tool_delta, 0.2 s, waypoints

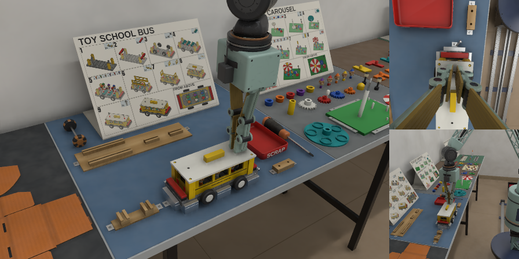R 113 472 689, 0 100 0, 45 0 -89, 7. Base. Camera 579, 1 54 84, 100 -2 0

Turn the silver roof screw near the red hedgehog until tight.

R500500499500500542493
